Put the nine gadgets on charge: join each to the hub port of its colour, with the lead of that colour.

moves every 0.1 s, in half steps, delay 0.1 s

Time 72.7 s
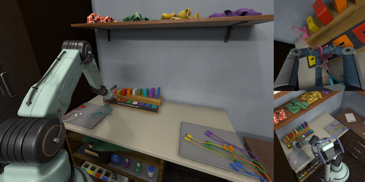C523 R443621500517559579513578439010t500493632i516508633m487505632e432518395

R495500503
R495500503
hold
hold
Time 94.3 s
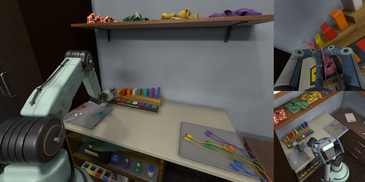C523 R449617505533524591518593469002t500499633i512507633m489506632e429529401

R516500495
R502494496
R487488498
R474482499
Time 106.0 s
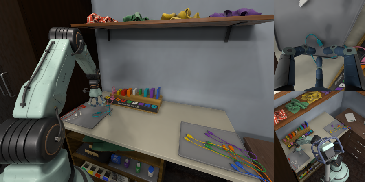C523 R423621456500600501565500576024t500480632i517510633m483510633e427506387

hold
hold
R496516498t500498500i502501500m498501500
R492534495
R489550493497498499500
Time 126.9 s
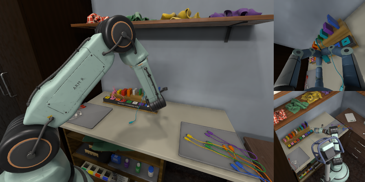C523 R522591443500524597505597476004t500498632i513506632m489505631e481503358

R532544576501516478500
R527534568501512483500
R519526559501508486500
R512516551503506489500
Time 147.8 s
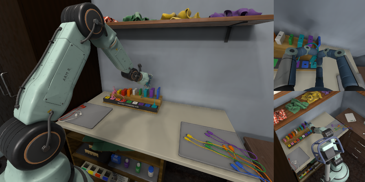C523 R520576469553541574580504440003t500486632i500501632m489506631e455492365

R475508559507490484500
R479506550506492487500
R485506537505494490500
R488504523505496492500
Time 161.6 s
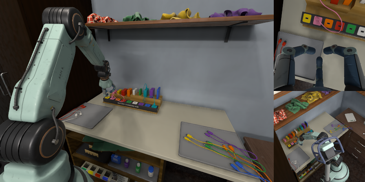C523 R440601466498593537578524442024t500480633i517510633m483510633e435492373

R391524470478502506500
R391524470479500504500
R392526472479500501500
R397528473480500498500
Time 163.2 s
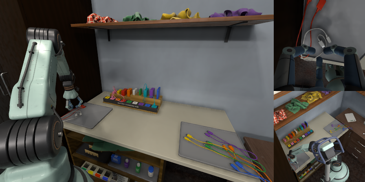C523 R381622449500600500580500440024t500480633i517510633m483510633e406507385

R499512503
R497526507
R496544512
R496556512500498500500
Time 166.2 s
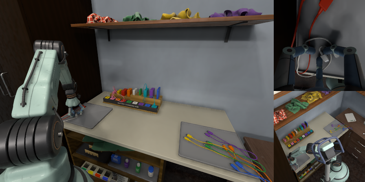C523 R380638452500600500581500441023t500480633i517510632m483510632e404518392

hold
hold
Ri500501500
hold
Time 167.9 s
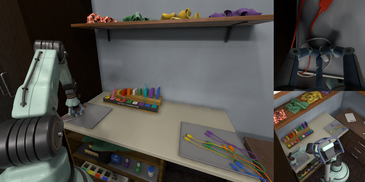C523 R380638452500600500581500441014t500492633i516509633m484509633e404518392

Rt500505500
Rt500502498i497498498m503499498
Rt500503497i494496497m506496497
Ri493496497m506496497
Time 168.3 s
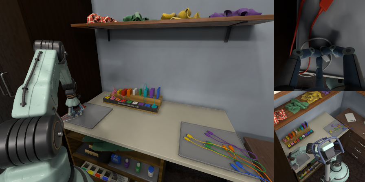C523 R380638452500600500581500441009t500497633i515509633m485509633e404518392

R500498500i495497498
R500494500t500502499m503499499
R500488500
R500484500
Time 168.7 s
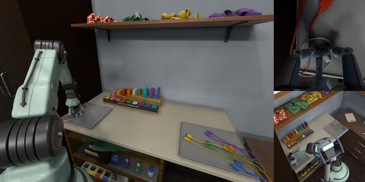C523 R380638452500600500581500441004t500497632i513507632m488506631e404518392

R500474500t500503498i495498497m503499498
R500466500t500504498i494497497m504498498
R500464500
R500464500t500504497i494496496m505498497
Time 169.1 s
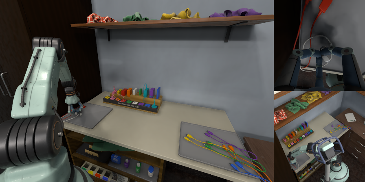C523 R380632452500600500581500441004t500498632i513507632m488506631e404514390

R500470500
R500478500
R500488500
R500496500
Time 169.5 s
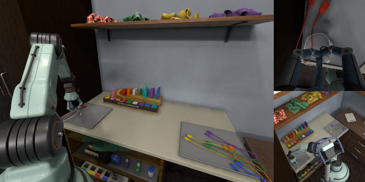C523 R380626452500600500581500441003t500498632i513507632m489506631e405511388

hold
hold
R507496500503502501500
R517490501507504503500
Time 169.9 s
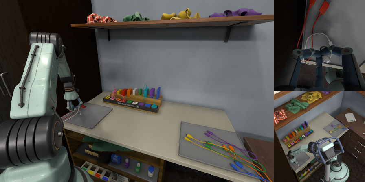C523 R380625452500600500581500441003t500498632i513507632m489506631e405511388

R532482502512508504500
R545478505515512505500
R560476506519516507500
R572476508521518508500
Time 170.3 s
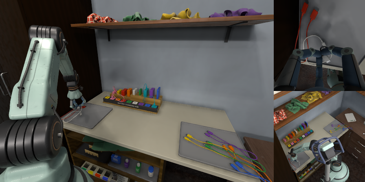C523 R388621453496599510576509436003t500498632i513507632m489506631e410505384

R588474510526522508500
R600474510530526507500t500505497i493496496m505497497
R607478510532528506500t500505496i492495495m506497496
R610484513531530505500t500506496i491495495m507496496
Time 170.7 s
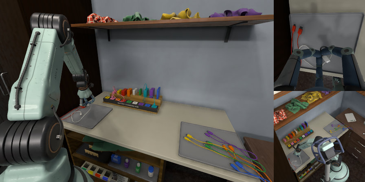C523 R408616456494595532562528427003t500498632i513507632m489506631e421496377

R613486513531530505500t500506495i490495494
R610488513530528503500
R588490510524522502500t500507495m507497495
R563492508518516499500
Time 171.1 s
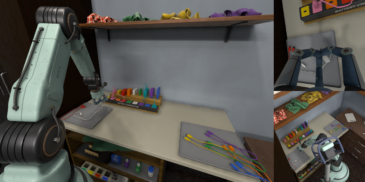C523 R432613459500585553545547424003t500498632i512507632m490505631e431492372

R554492507515512498500t500506496i492495495m506497497
R552494506515512498500t500504497i493496496m505498498
R558492507515514498500t500503498i495497497m503499499
R582488511522518498500t500504497i494496497m504498498
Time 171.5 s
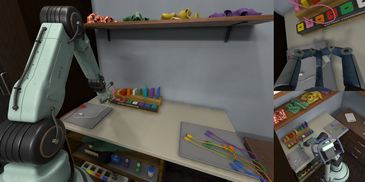C523 R444611461506578562538556426003t500499633i513507633m489506632e435492371

R604482514531524497500i493496496m505498497
R613478516535526495500t500505496i492496495m506497496
R609478518535524493500t500504497i494497497m504498498
R601484523534522491500i493496496m504498497
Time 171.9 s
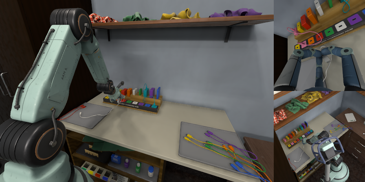C523 R466606465519562576527571435003t500499633i513507633m489506632e442493372

R593488530533518489500i494497497m504498498
R583492536532516490500
R568496539527512491500
R554500540523510491500
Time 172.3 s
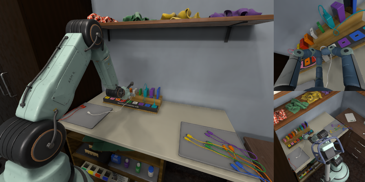C523 R486603472533541585525583450003t500498633i513507633m489506632e450500378

R541504536519506493500
R528508535517504494500
R518508529513502494500
R511506522508502498500
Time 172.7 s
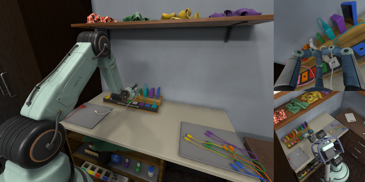C523 R495603480538527588527588461003t500498633i513507633m489506632e455510385

R506504513
R501502506502500499500
hold
R500500500
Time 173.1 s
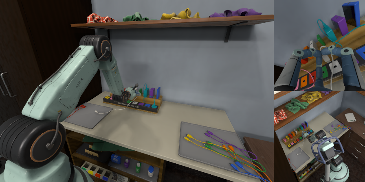C523 R496604482539525589528589463003t500498633i513507633m489506632e455513387

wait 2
R500504500
R500512500501500502500
R501520502499498503500
R503528501498498504500
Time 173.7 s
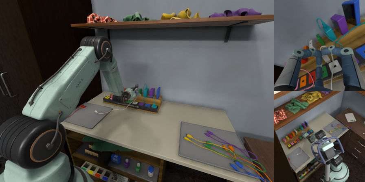C523 R496606482539525589527589463003t500498633i513507633m489506632e456514388

R503532501498498504500
R501530502499498503500
R500522500498498504500
R500514500498500504500
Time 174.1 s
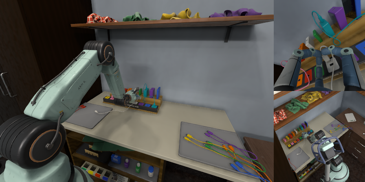C523 R496612483537527589526589463003t500498633i513507633m489506632e458518390

R500506500
R500502500498500501500
R500500500
hold
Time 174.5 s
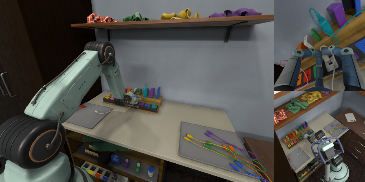C523 R496613483536529589524589461003t500498633i513507633m489506632e458519390

hold
R499502498
R500506496
R499508494
R499510498
R499510503
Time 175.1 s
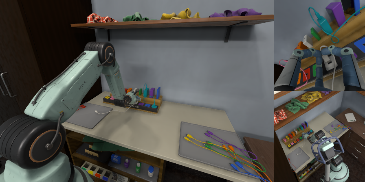C523 R496614482536529589524589461003t500498633i513507633m489506632e458519390

R500508504
R498508504
R498508504
R500506504
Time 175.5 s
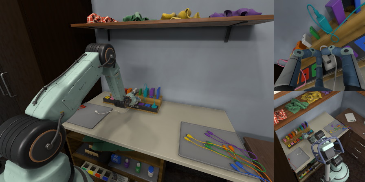C523 R496616483536529589524589461003t500498633i513507633m489506632e458521391

R500504504
R499506503
R499506503
R499508503
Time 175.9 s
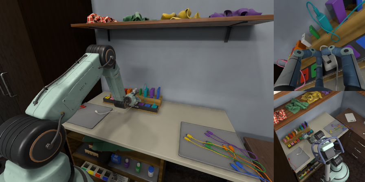C523 R496618483536529589524589461003t500498633i513507633m489506632e458522392

R499508503
R501498497
Rt500505496i493497496m505498497
Rt500506495i492496495
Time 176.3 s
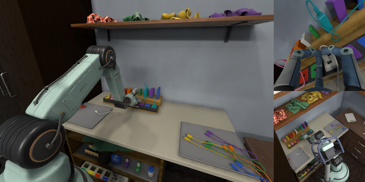C523 R496618484536529589524589461003t500498633i513506633m489505632e458523392

Ri491496494m506497496
hold
Rt500507495i490495494m507497495
R500502500t500506496i492496495m506498497
R500506500
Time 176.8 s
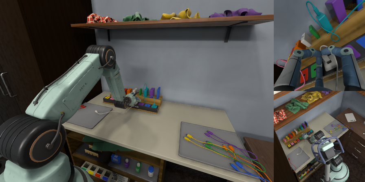C523 R496618484536529589524589461002t500499633i513507633m490505632e458523392

R498510497
R495512491497500502500t500507495i490495494m507497496
R492512486490500503500t500508494i489495493m508496495
R492512484484500508500i488496492m508497494
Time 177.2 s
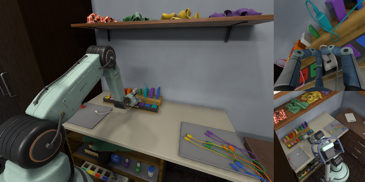C523 R495618483536529589524589461002t500498634i514505633m490505632e458523392

R492512484476500510500t500509493
R493514488472500512500m508498494
R495514491471500513500
R498510497472500512500
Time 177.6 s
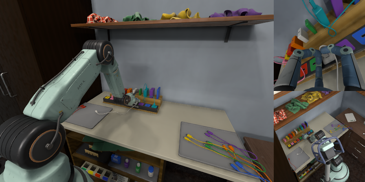C523 R494620481534544583519583448002t500498634i515504633m491504632e457517389

R500510496476500510500
R501512497485500507500
hold
R501510497497500502500
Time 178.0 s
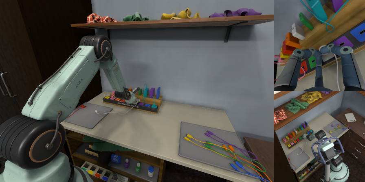C523 R494620480531558576514576437003t500498634i515502633m491504632e456513387

hold
hold
R501512497t500512491i483496490m511495491
R501516497t500516486i477493483m517492485
R501522497t500517485i475492481m519491483
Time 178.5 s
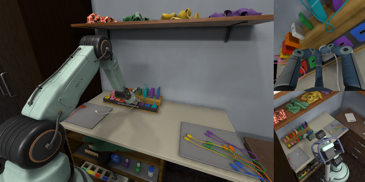C523 R494620480530558576514576436003t500498634i515502633m491504632e456513387

R501526497
R501502502500500500500
R500500500497500502500t500518485
hold
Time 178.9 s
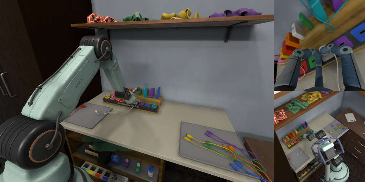C523 R494620480530557576514576437002t500499633i515502633m491504632e456514387

hold
R501504497
hold
R500500500500500500500
hold
